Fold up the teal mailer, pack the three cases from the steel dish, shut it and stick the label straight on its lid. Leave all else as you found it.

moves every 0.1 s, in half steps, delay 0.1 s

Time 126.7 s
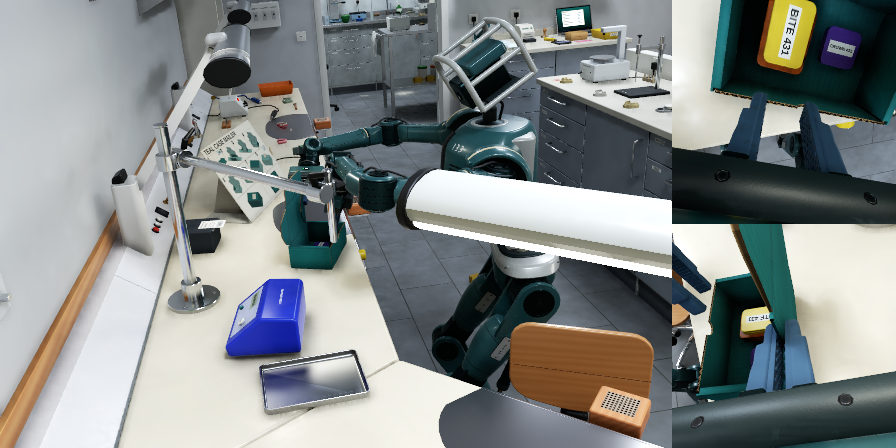C523 R460672712486553416401500517005e536642791 L481680678481596520521484596021e517627597

L450472424532500492500e540522416
L437478430535500491500
L427486438533502490500
L422490441533502490500
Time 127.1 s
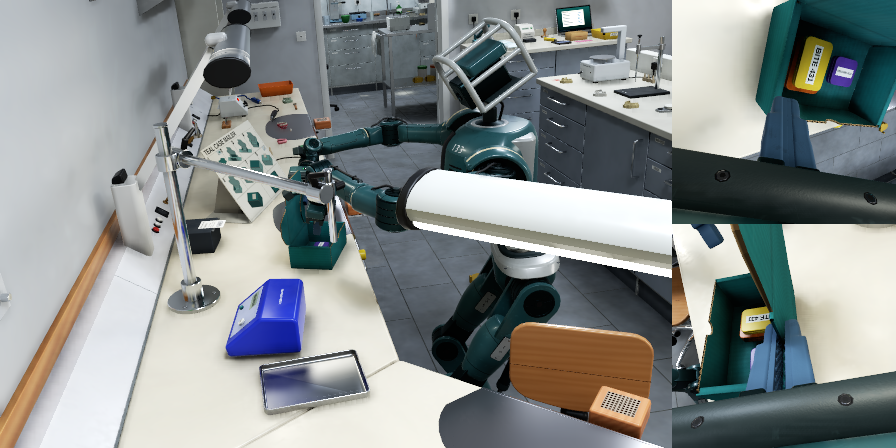C523 R460672712486553416401500517005e536642791 L470675665486590541521462590000e523631584

L419490448533502490500
L420492461531502490500
L420496483529502488500
L423498504529502490500
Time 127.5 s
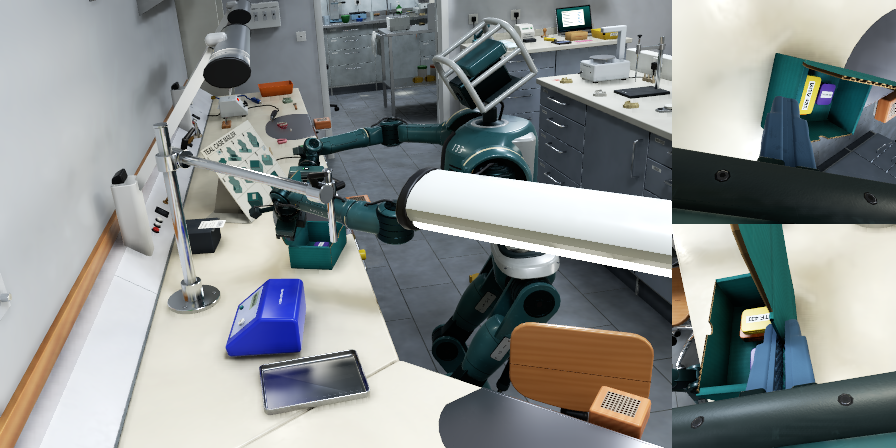C523 R460672712486553416401500517005e536642791 L452672654493579561518440578000e523638584

L441500527524502493500
L463500541518502493500
L487500550511500496500
L506502548506498499500
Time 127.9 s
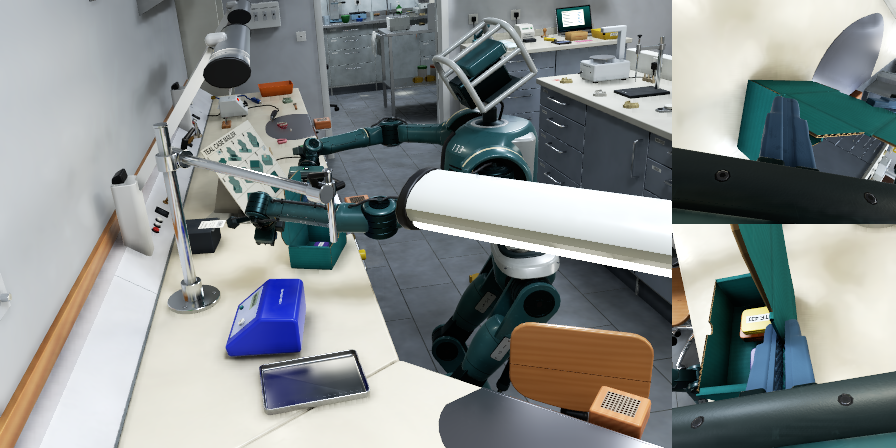C523 R460672712486553416401500517005e536642791 L441672660500567574515427567000e515641601

L523502525500498502500e508502473
L535500501491500502500e518494455
L538498494486496507500e522486443
L537500500481492512500e526484444
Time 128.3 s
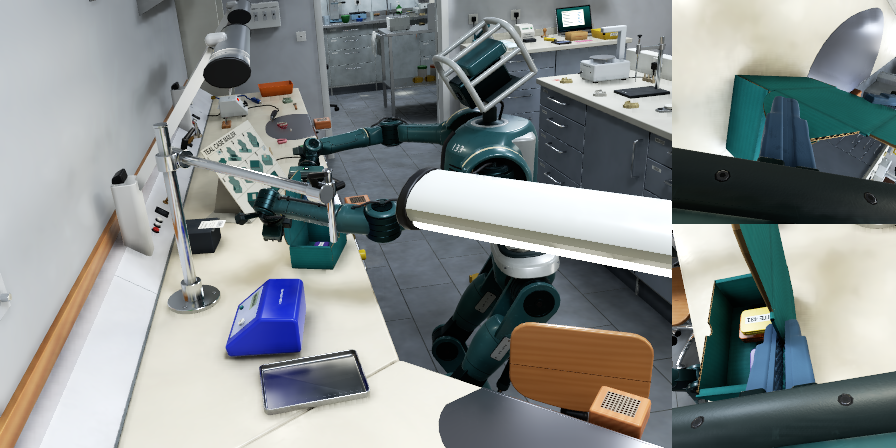C523 R461672712486553416401500516005e536643791 L448672664496570571516430570000e518641594

L536500503479492514500e521482457
L535500509476492516500e517474467
L538502516476492519500
L538502522477492520500
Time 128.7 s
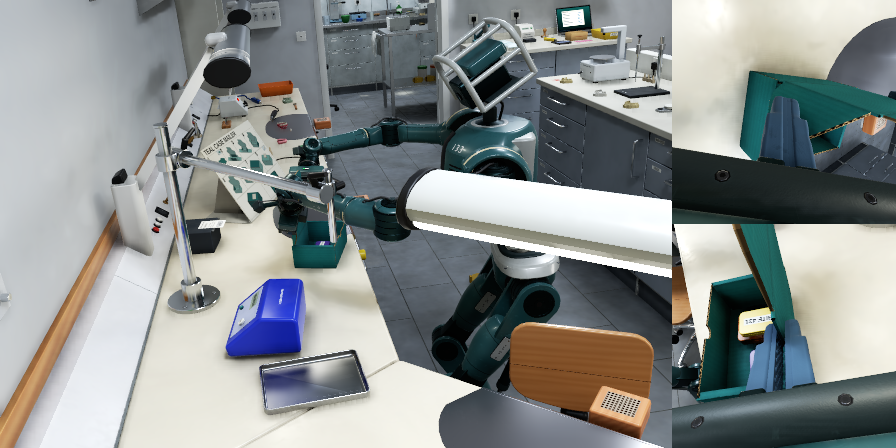C523 R461672712487553416401500515005e536643791 L456672666481580557518446582000e522636585

L535504528478494518500
L531502529480494516500
L527500526485496515500
L524500523487498512500
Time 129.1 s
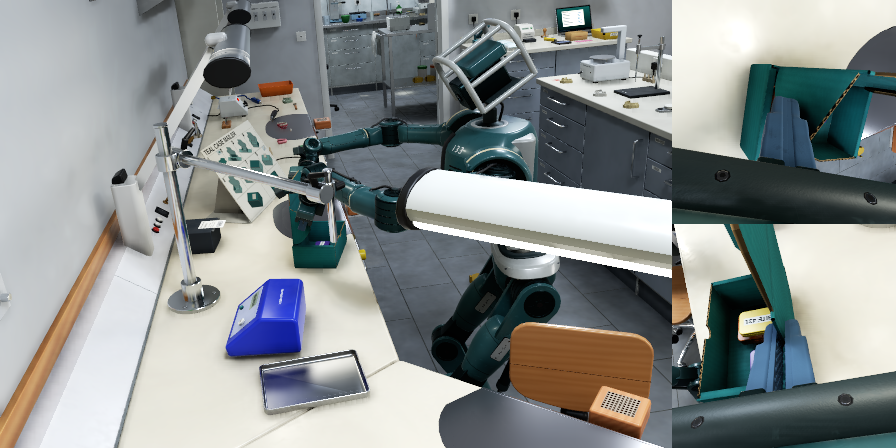C523 R461672712487553416401500515005e536643791 L463672672468584544520461590000e522630585

L514498521
L505500517
L500500510500500500500
hold
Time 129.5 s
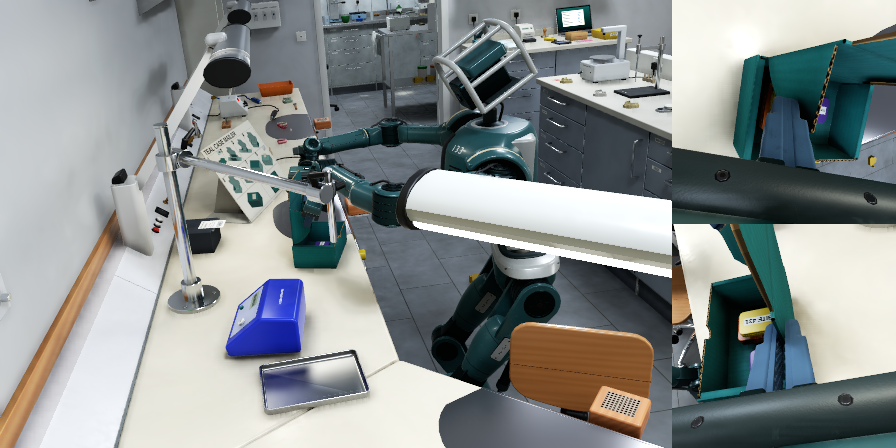C523 R461672712487553416401500515005e536643791 L464672675466584541521464591000e521629588

hold
R503502496501502513500e512494513 L507506495505498507500
R511504494505502524500 L512512492511494515500
R515508495508502530500 L516516491514490519500
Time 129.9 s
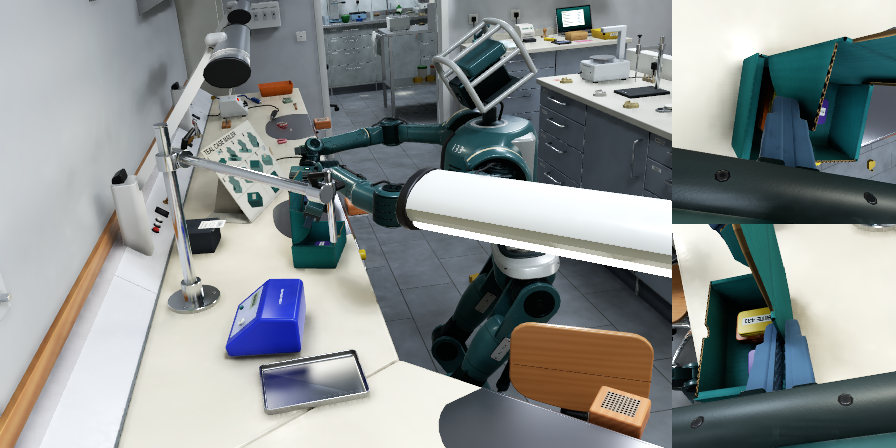C523 R462672712482553417402492516005e538642793 L466673674460581543521462590000e523630584

R517510495508502530500 L515520495514490521500
R517512495510502533500 L513522499516490522500
R519514496509500535500 L513524499516488522500
R519516496509500535500 L513524497516486522500
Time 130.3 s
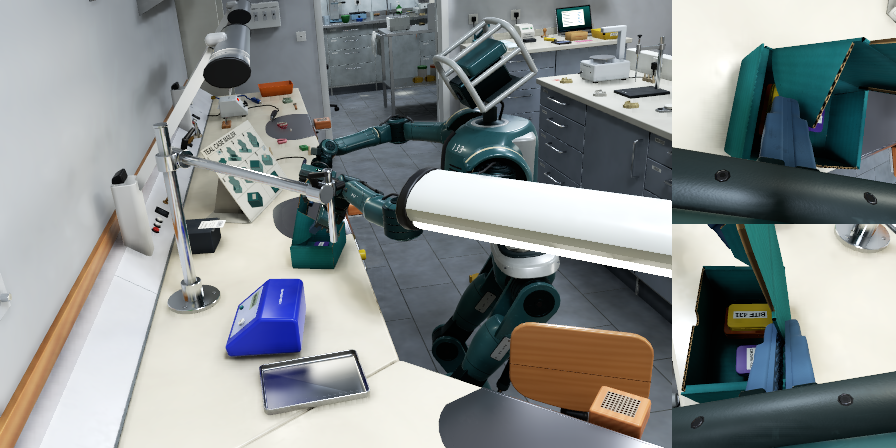C523 R466673711468551420407466515005e544643799 L469678673444568547520455587000e527636578

R517518495509500535500e523498519 L511518494516488520500
R517518495510500533500 L507492469507496508500e530500465
R515520497510502531500 L504460442495504495500
R515520497510500531500 L504434444486508489500
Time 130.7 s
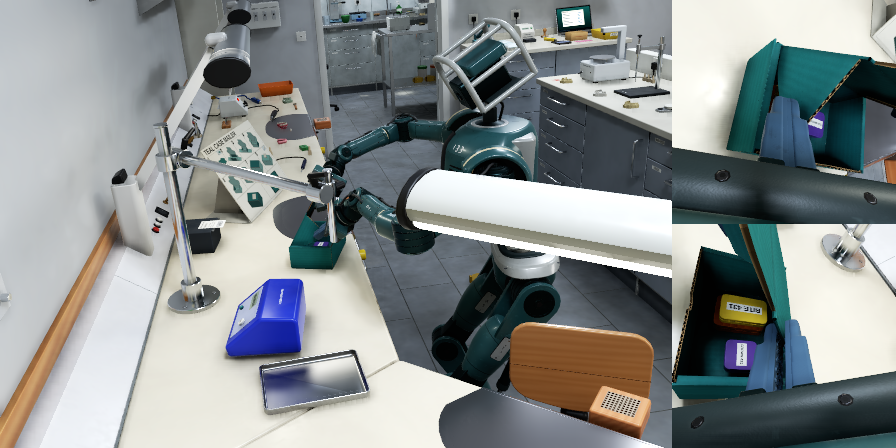C523 R470675710455546423419443513005e549642803 L471676666438562548519452586000e534637571

R513520497510500531500 L505422464482508486500
R513522499510500531500 L505414485481508484500
R511520498509500526500 L508414500481508484500
R506514499505500515500 L512426529484508487500e473442539
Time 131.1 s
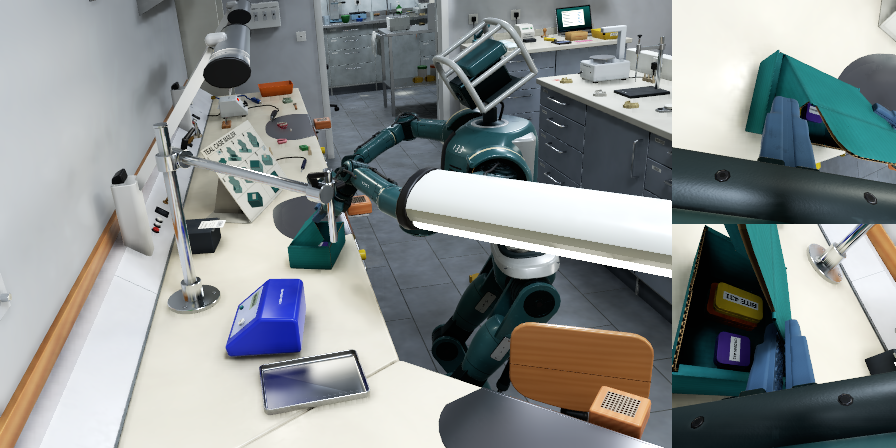C523 R473679709445538425435425510005e552642805 L473658662448574543520462590000e534625571

R502508500 L517450557488506489500
R500506500 L517476577491504492500
L519496588497502495500
L518506592499500496500
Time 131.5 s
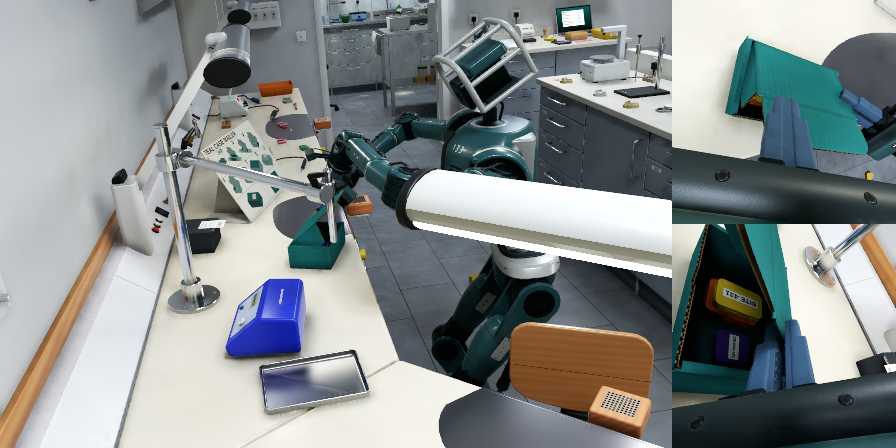C523 R473679709444537426437423509005e552642805 L477652677454579540521466592000e525617585

L518508592499500496500e462482576
L518506592499502496500e468480577
L521508586e474484574
L526520550500502498500
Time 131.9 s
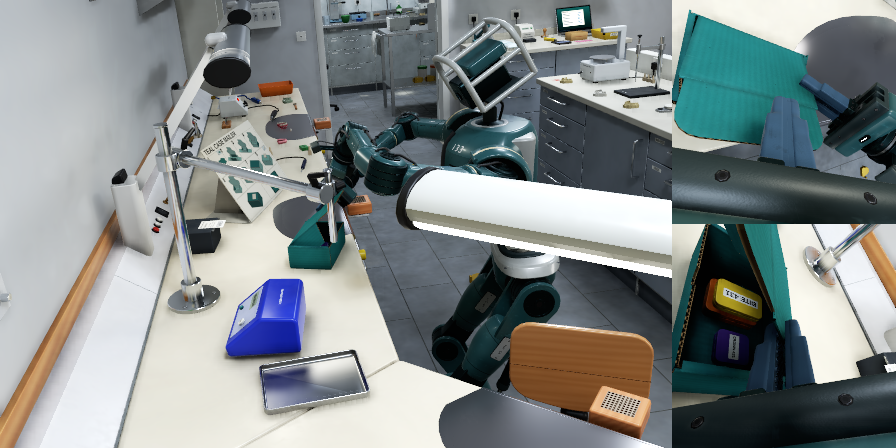C523 R473679709444537426437423509005e552642805 L481653697457581540521466592000e518613602

L531532510
L533540490
L533542490
L526544495
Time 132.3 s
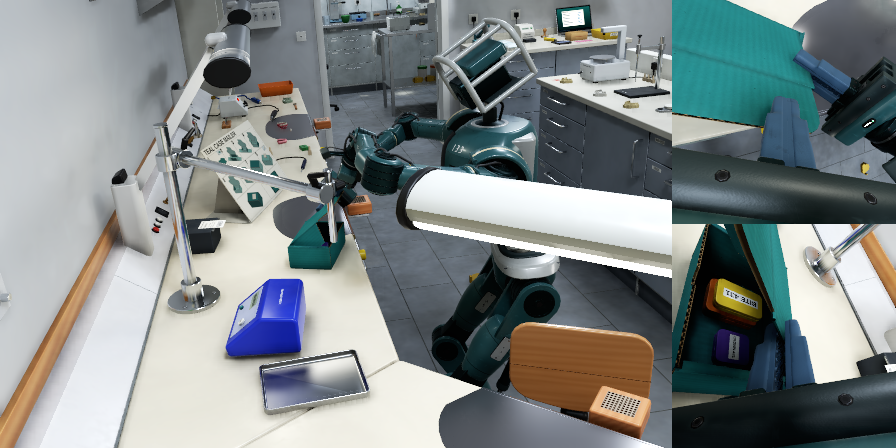C523 R473679709445537426436423509005e552642805 L487660698458581540521466592000e517615602

L521550496
L509556498
L498556500
L485554503e492522507
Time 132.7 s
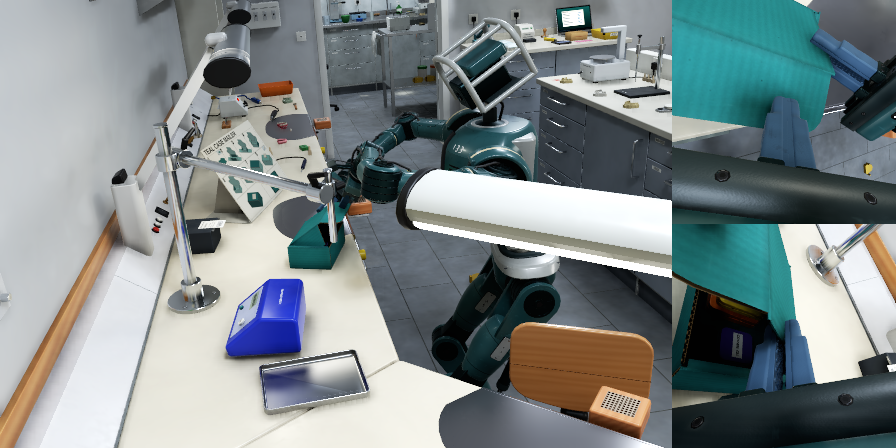C523 R473680709445538426436423508005e552642805 L490671697457581540521466592000e516621601

L474550505
L462540506
R500498498498500502500 L458534508
R504502499500500508500e509522504 L474530505
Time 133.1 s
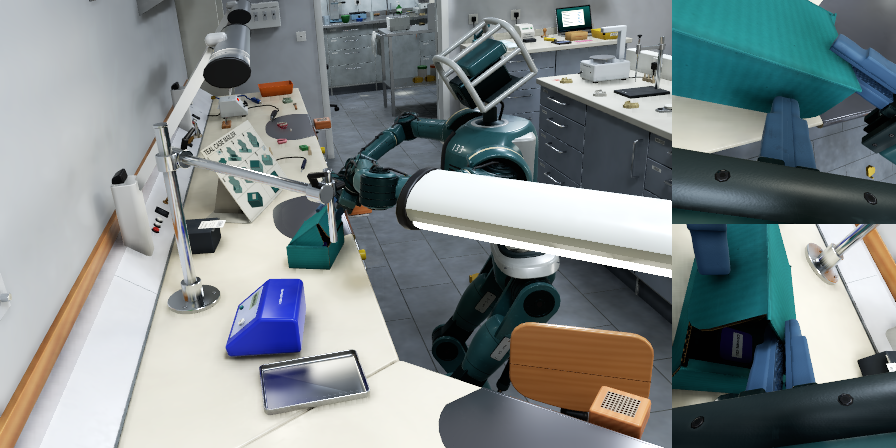C523 R473680709444538426437423508005e552642805 L483679699458581541521465591000e515625603

R511508496503498517500 L496526499
R513516495504498521500 L505516497
R513516495506498522500 L507516497
R513518495505498524500 L507516497
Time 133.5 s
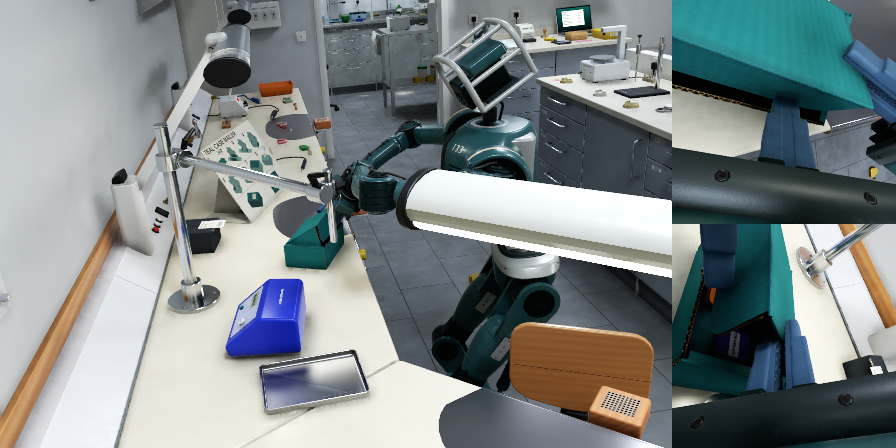C523 R474681709439531427449414506005e556653806 L484684699458581540521466592000e514628603

R511518494505498524500 L507516497
R509512496505498515500 L502510498
hold
hold
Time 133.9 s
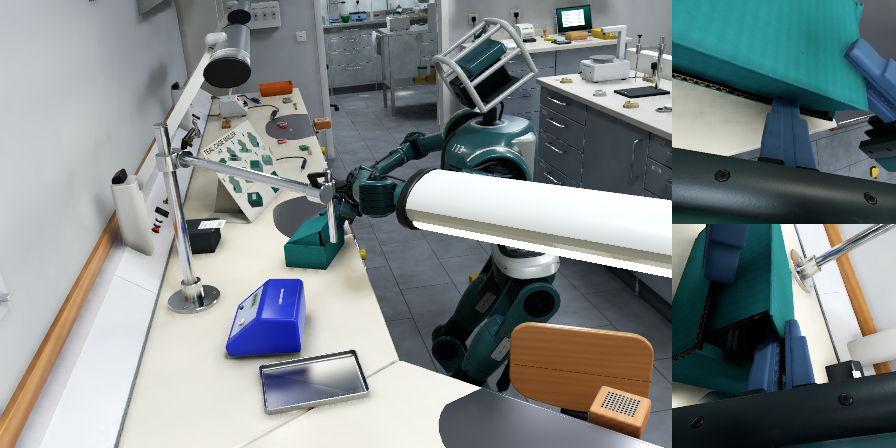C523 R475683709435526428459409504005e559660805 L485686698458582540521466592000e514629603

L513478495
L527456489e509466488
R504504499 L516442481
R502504500 L495444476
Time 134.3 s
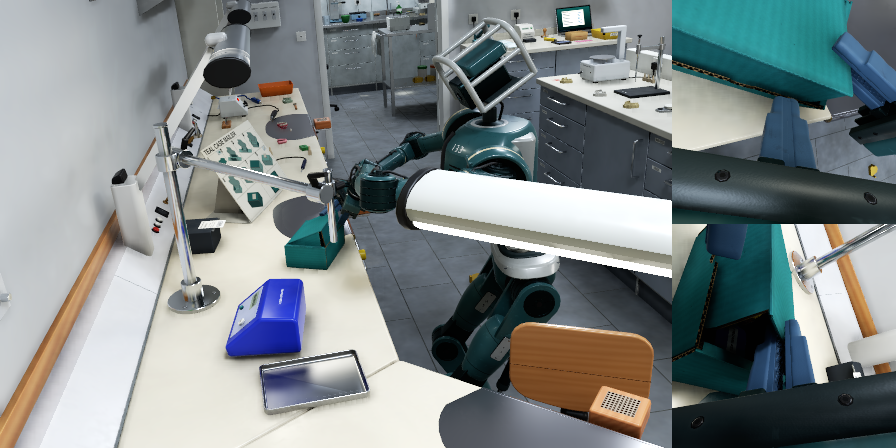C523 R475683708436526428459409504005e559660805 L489678696458581540521466592000e516624600

L472456478496500499500
L455474482494500501500
L443494490491500502500
L444510494489500504500
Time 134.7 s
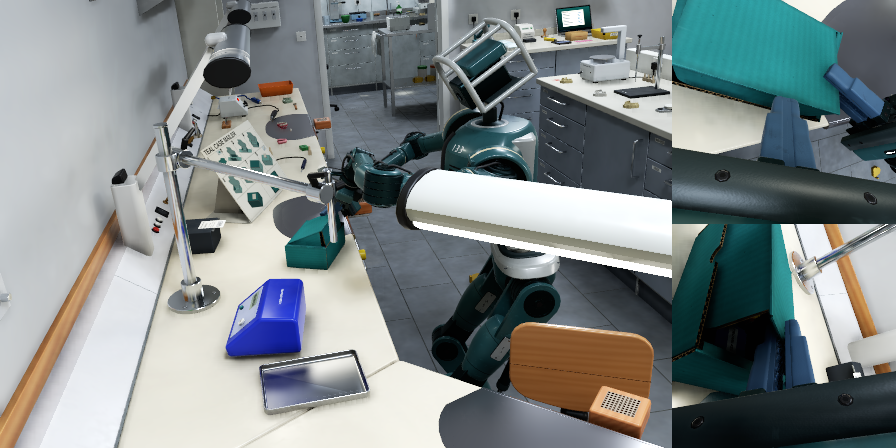C523 R475683708436526428459409504005e559660805 L482672692457582538521469593000e517621598

L466522497491500502500
L489526496496500501500
L496518497
L498508498
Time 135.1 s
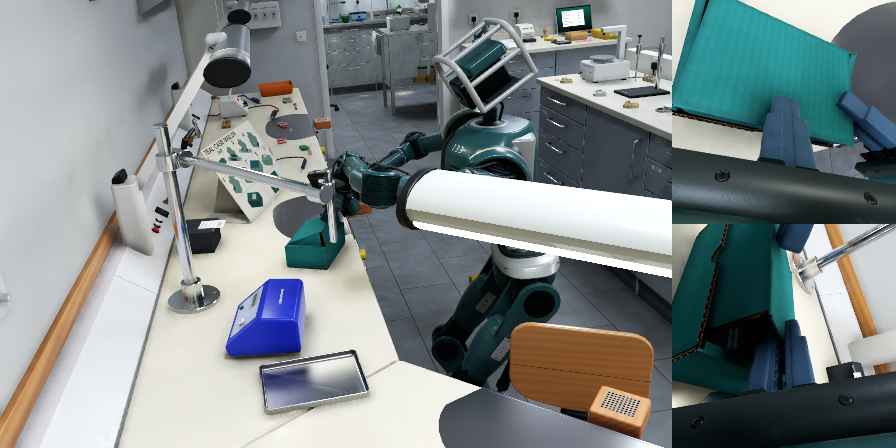C523 R475684708436526428459409503005e559660805 L476676692456583534522474594000e516623601

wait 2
R502502500498500500525 L500506498
R502506500 L500508498
R504504503 L500508498
R503500505
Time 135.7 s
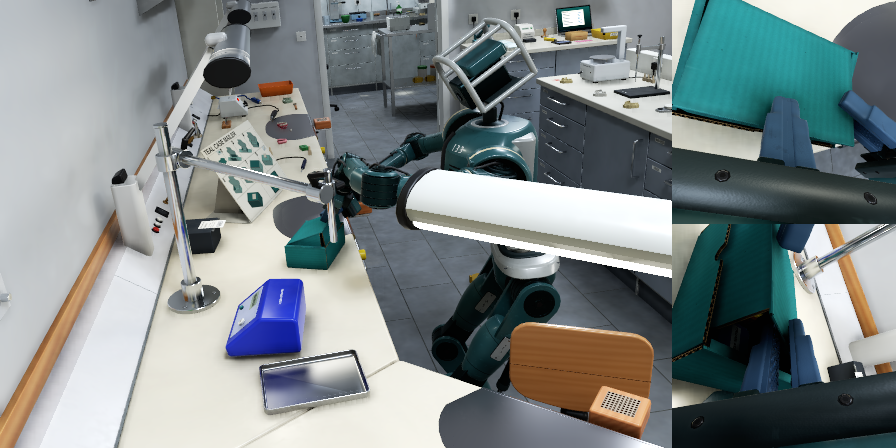C523 R476685708436526428459409504015e559661805 L476676692456583533522474594000e516623600

R507498514
R511498525
R513498533
R515496538 L502506498
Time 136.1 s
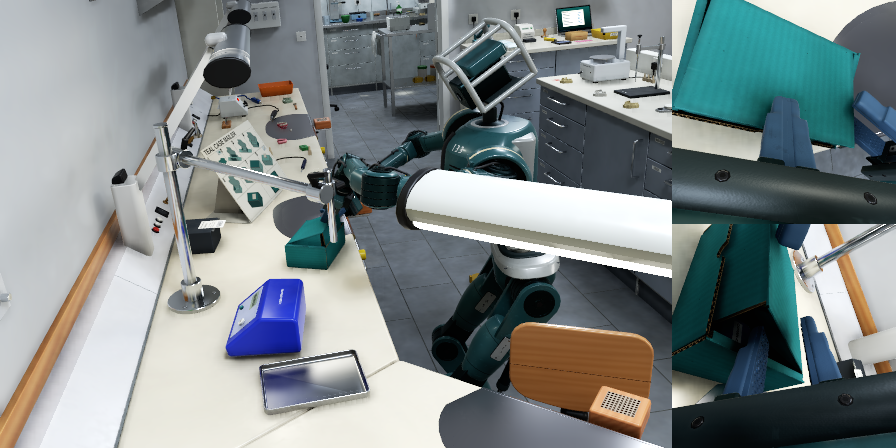C523 R478684712436525427459409504029e563657808 L476677692456583534522474594000e516623600

R521492547 L505518497e500500500
R527486557 L511528496
R533484558 L511532498
R527490557502502500500 L509530498
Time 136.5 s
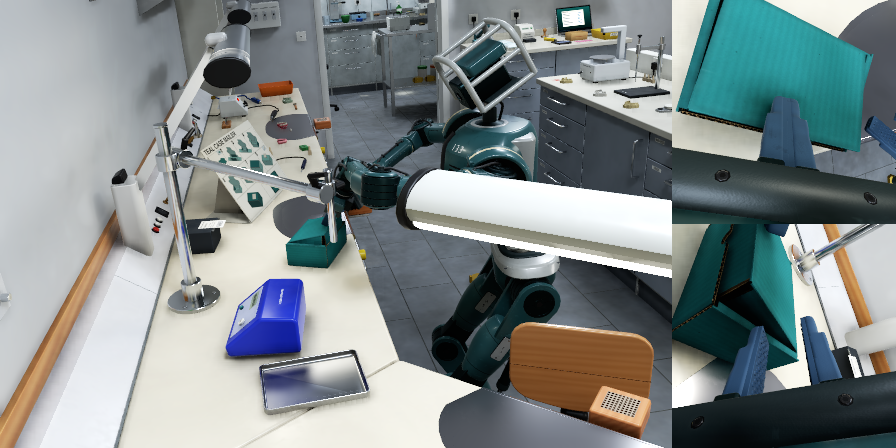C523 R482682723436526428459409504030e571645814 L477681691456583533522474594000e516625600

R488496540504510499500 L506524499
R446500523509518498500 L504520499
R423502515511522496500e468544485 L502520500
R410500518513528497500e455542478 L500520500
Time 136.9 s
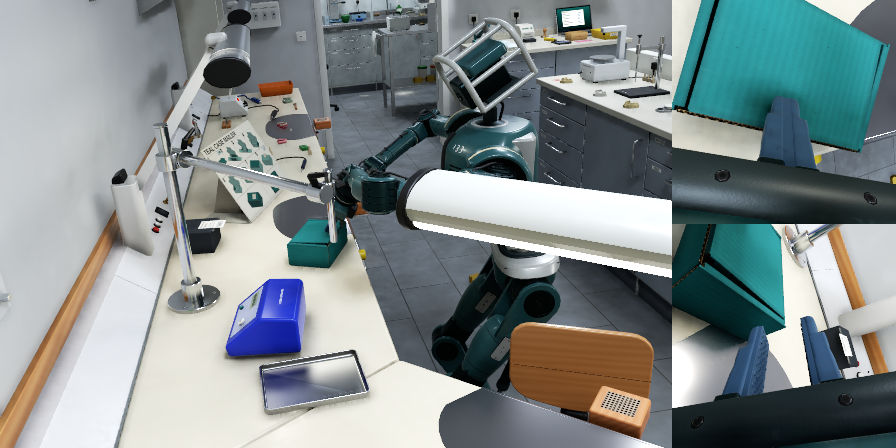C523 R479681730431529433459409504030e572645815 L478685691456583533522474594000e515627600

R402498520513532499500 L500516500
R397498522515534499500
R399498524515534497500 L501496496
R399498522513534497500 L498468489498500498500
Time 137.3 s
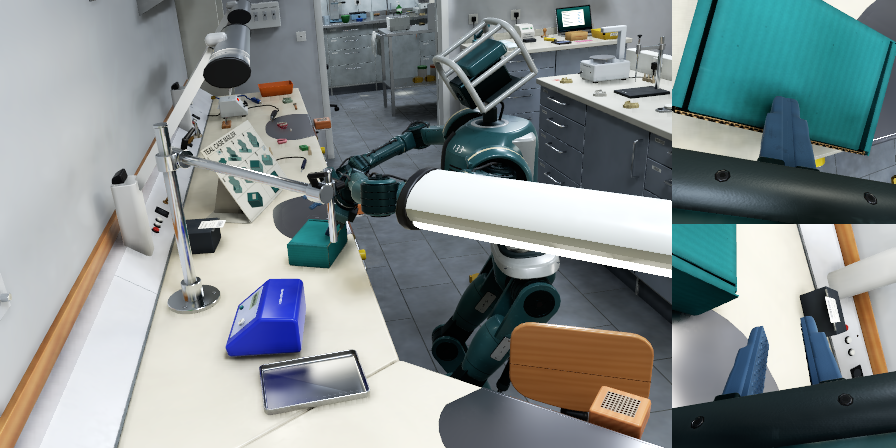C523 R456681735418537456458409504030e557654806 L478687691456583533522474594000e515628600

R400498520513534499500 L492442472499500496500
R400498520515534499500 L485434446499502494500e526464454
R398498520515534497500 L479438424498502491500
R398498520515534497500 L477444415498502489500
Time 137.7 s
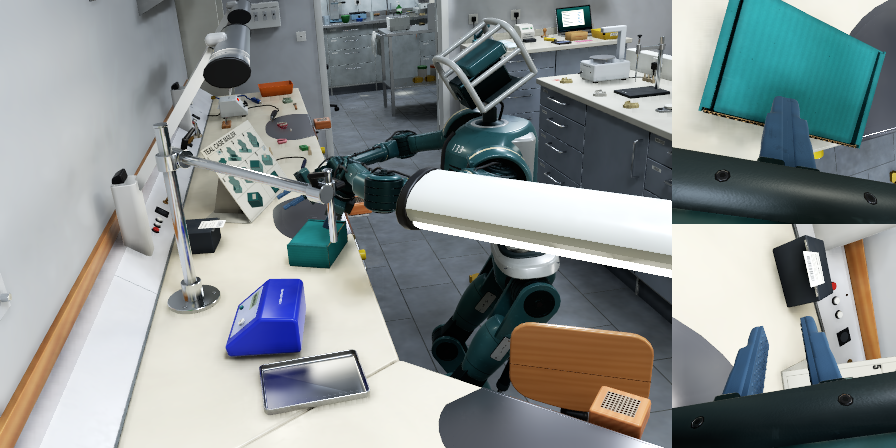C523 R434681739411542481457410505030e541657793 L476676682459585533522474594000e520622591

R399498522515532499500 L480454428498502489500
R399498522515532499500 L489476463
R417498517513528499500 L498494491
R456498507506516499500
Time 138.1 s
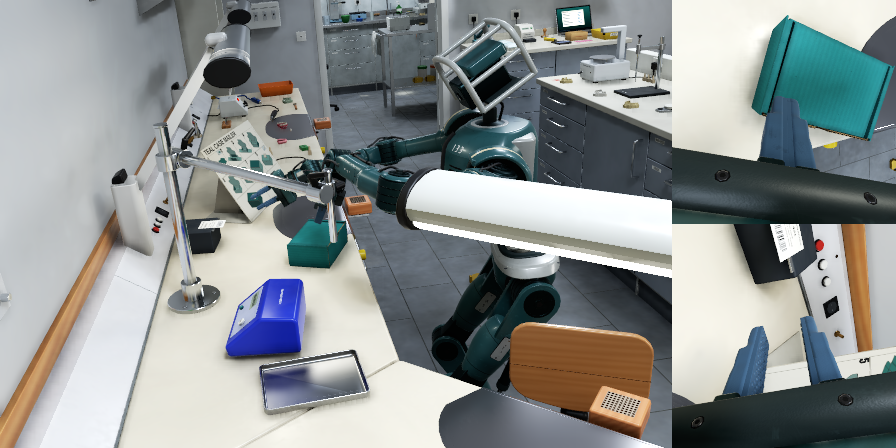C523 R413680743410544507457410506030e527656774 L473668670464588532521474594000e524621585

hold
R500498502502502500500
hold
hold
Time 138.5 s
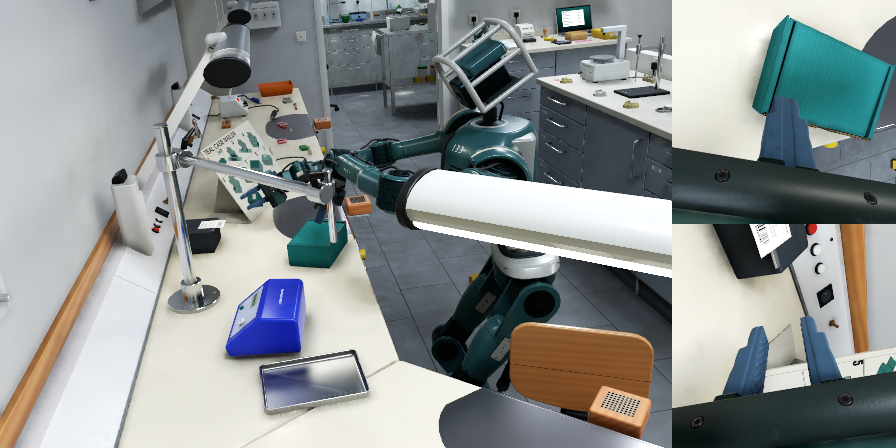C523 R410680744411544512456410506030e526655771 L473668670464588532521474594000e524621585

hold
hold
R502500500
hold
hold
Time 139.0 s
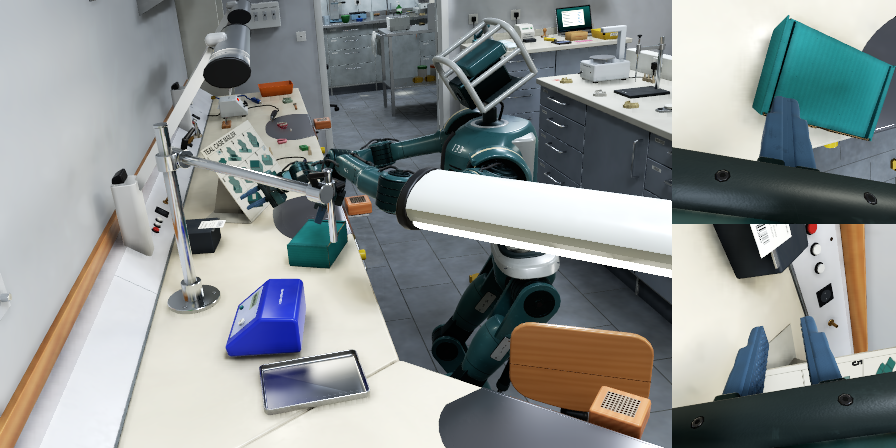C523 R410680744411544512457410506030e526655772 L473668670464588532521474594000e524621585

hold
B500500503
B500500515
B500500530
B500500537
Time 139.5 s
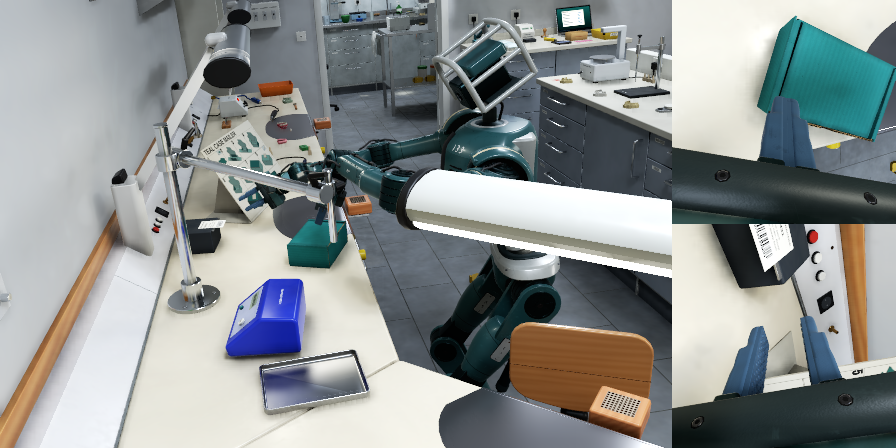C523 R407680736410544508456410504030e522655768 L474668665463588530517474595000e529621581

R500498498 B500500530
B500500514
hold
L500500502
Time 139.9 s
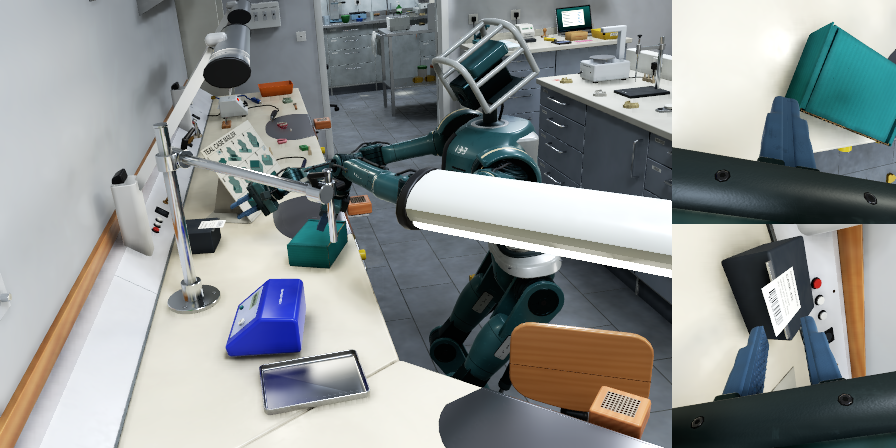C523 R405680725410544503456410501030e517655763 L475668657461588528512474596000e535621577

hold
hold
R483520503500500512493
R466540505501498525500
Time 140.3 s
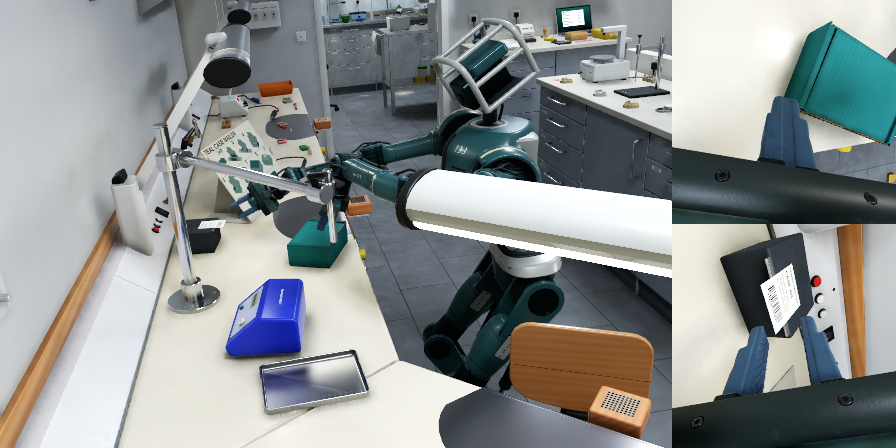C523 R404680725410543503457410501029e518655764 L475668658461588528512474596000e534621577

R460544504501496527500
R463528502501498523500
R465518501500500518500
R469510500500500512500
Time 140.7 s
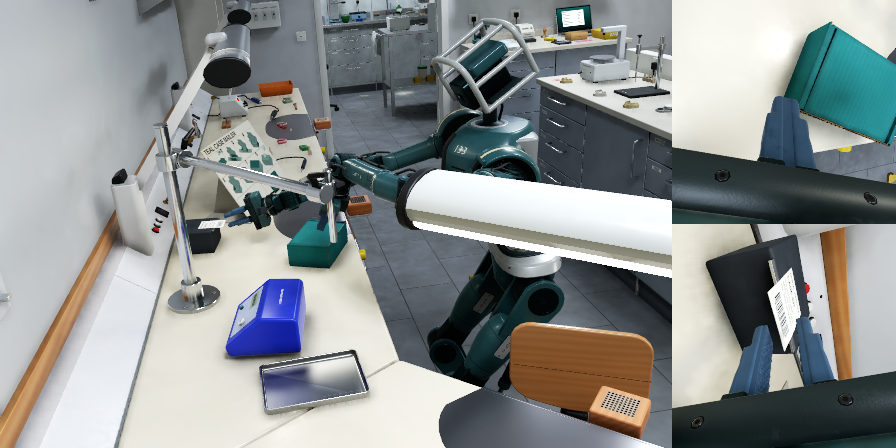C523 R396688726403526502474403500023e518662756 L475668658461588528512474596000e534621577

R482508500501500506500
hold
hold
hold
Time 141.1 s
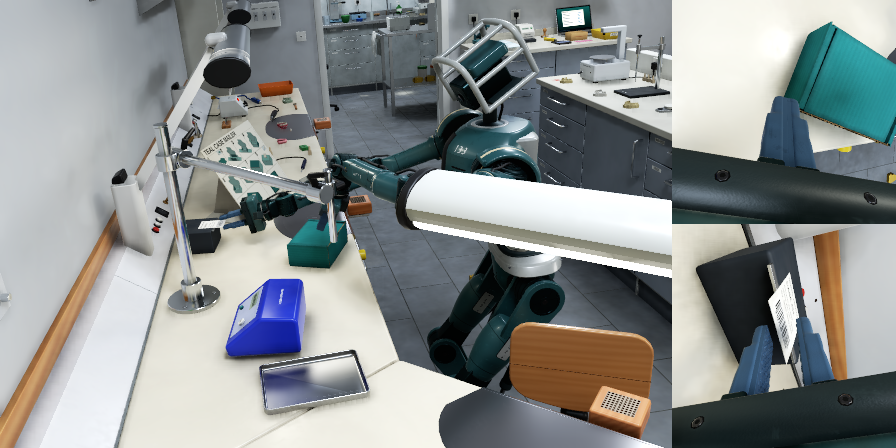C523 R393689726402522502478402500023e516663748 L475668658461588528512474596000e534621577

R500500500500500500477 L494504517501514496500
L486506536502530492500
L485508544500536490500
R502498502 L485508544500536488500
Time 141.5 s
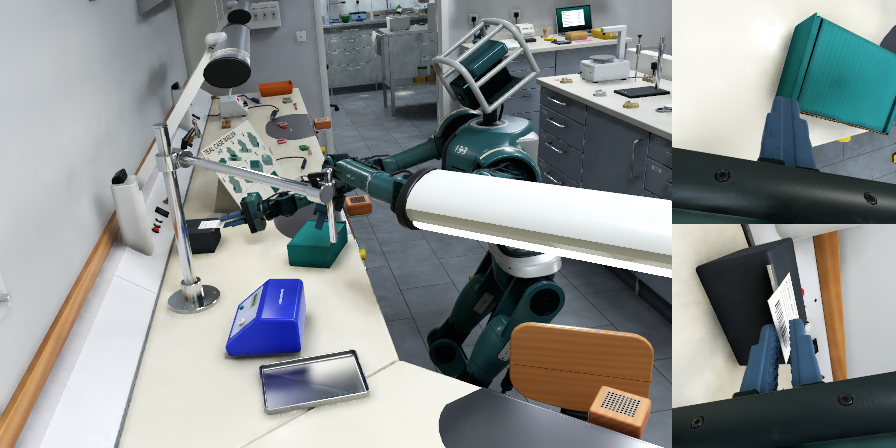C523 R393689726402522502478402500002e516663748 L473669664471589535527473592000e530623582

R508484502 L485508542500536490500
R516470499500500502500 L485508542500536490500
R523448499499500504500 L487506542500534490500
R523440499501500506500 L485508542500534490500
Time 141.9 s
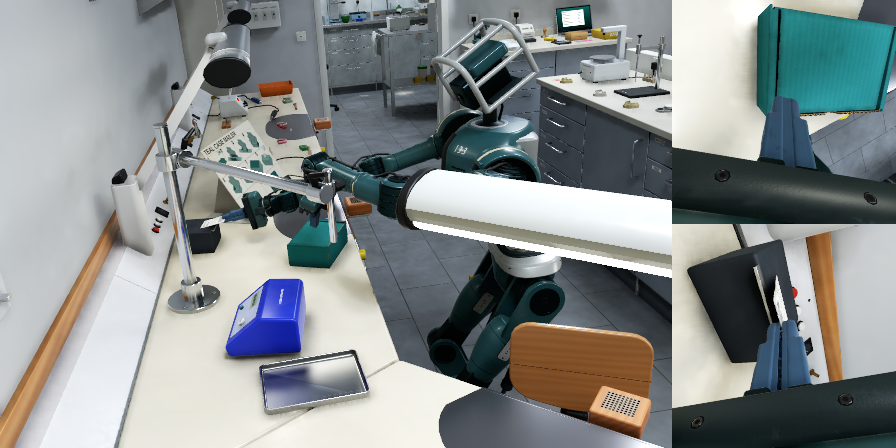C523 R396682726402520502480402501000e518662755 L470671673489591540548470582000e523627593

R530438494501500506500 L483508541502536490500
R545442489501502506500 L485508542502536490500
R567460483501506504500e518504549 L485506542500534492500
R585482475500508502500e520514541 L486506540500532492500
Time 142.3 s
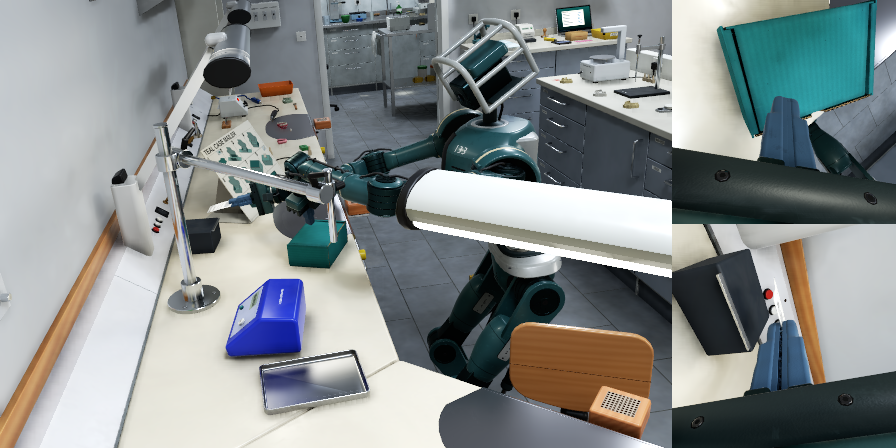C523 R406671723401516504484401500000e521662766 L466673682506591541566465567000e518630609

R592494468500510502500e520518531 L491504525501520494500
R595498467500512502500e519522518
R595498465500512500500
R595500465500510500500
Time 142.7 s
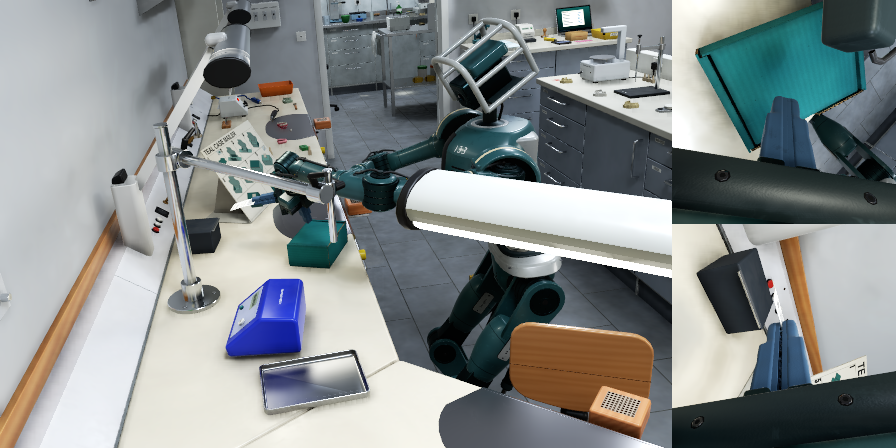C523 R427670716402516512484401502000e525666771 L465673685512590541571463560000e516631616

R594500469500510500500
R596500469500512500500 L500500500
R595500467500512502500e502520482
R595500465500510502500
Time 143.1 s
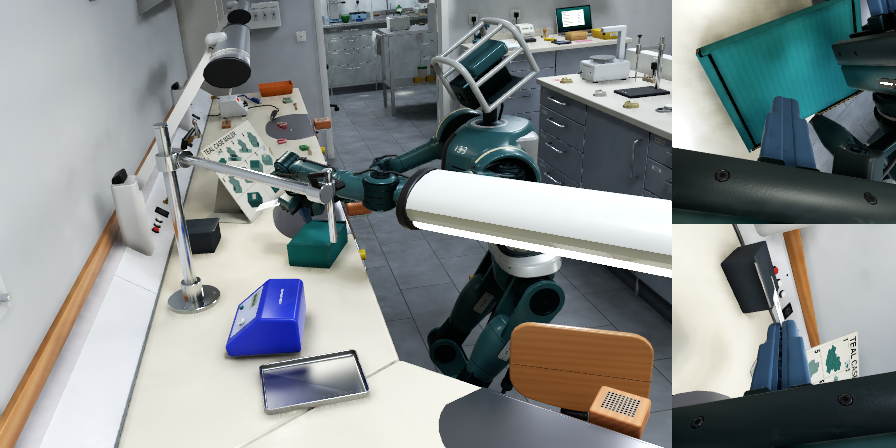C523 R448670710403516519485401503000e527671770 L465673685512591541571463561000e516631616

R595498467500510500500
R595500467500512500500
R591508466500512500500
R582516470500510500500
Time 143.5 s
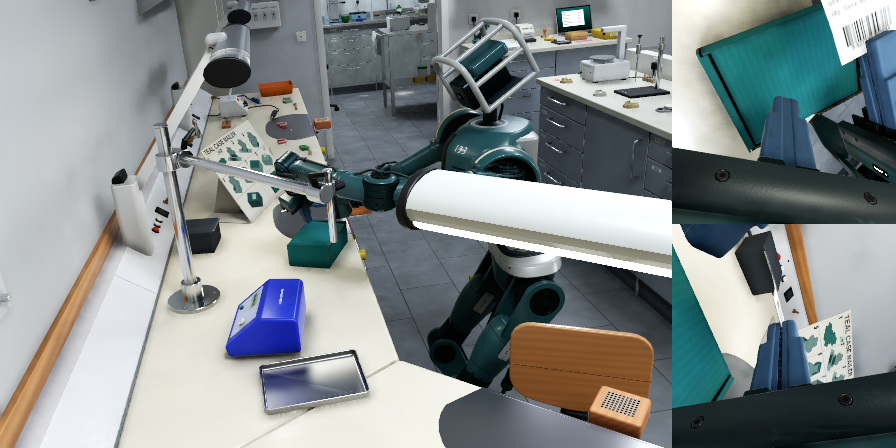C523 R468670703405516526485401504000e527677762 L465673685512591541571463561000e516631616

R557536479e525552466
R533550487e541564478
R516538493e531542488
R505514497500502502500
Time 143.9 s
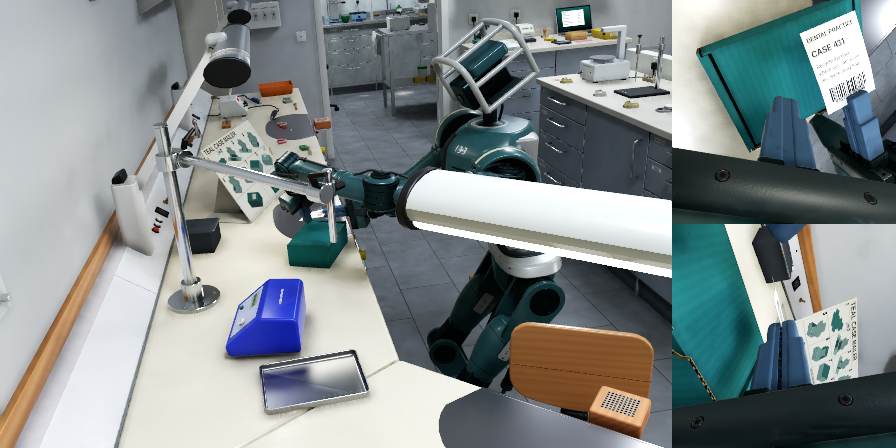C523 R477678700405516528485401504000e533687758 L465673685512591541571463561000e516631616

hold
hold
R500514498e513516497 L501510523
R503526496e527530496 L501520545
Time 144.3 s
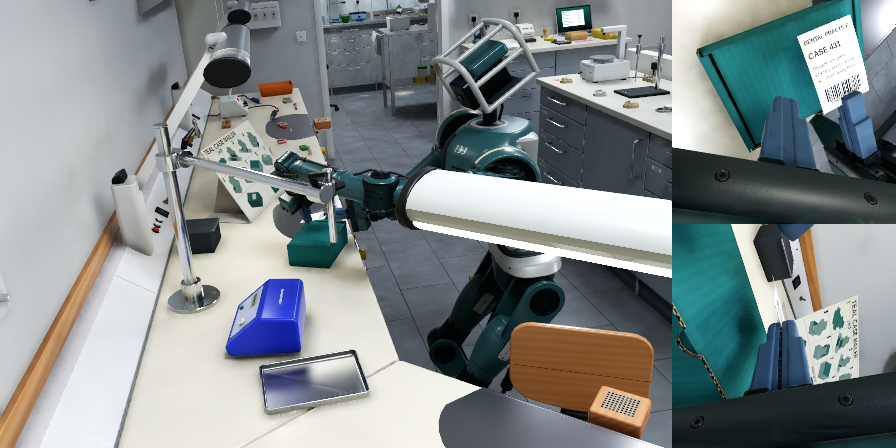C523 R477679699405515529485401504000e534689757 L465674687512590541570463561000e516631617

R502530498e529530496 L503524556
R502528498e523522497 L501522553
R500526498e521518498 L501522553
R500522500e519516498 L502524551
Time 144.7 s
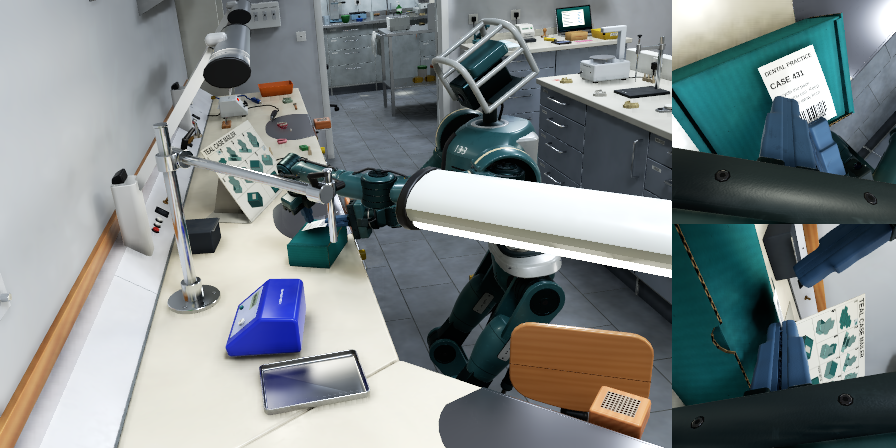C523 R478684699406515529485401505000e538693756 L465678697512590541570463561000e516633625

Re512510500 L502528531
R500504500 L500530510
L498532500
L500530500
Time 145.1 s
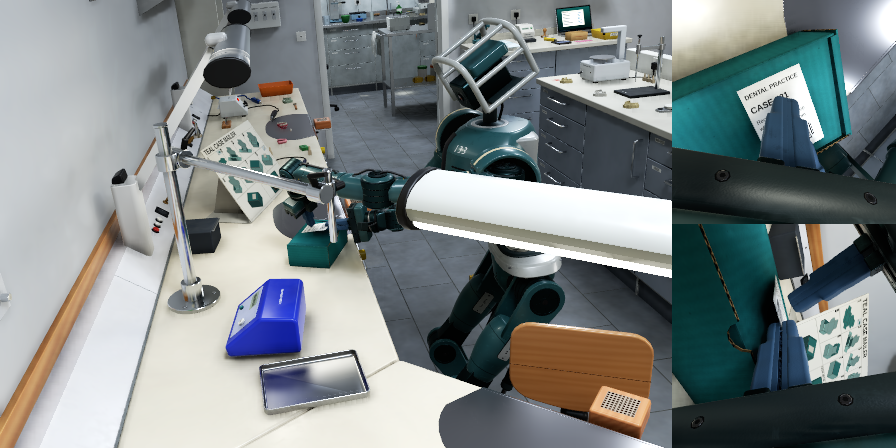C523 R478687699405515529485401505000e541695756 L465685703512591541570463561000e516637632

L500518500
L500510500
hold
hold
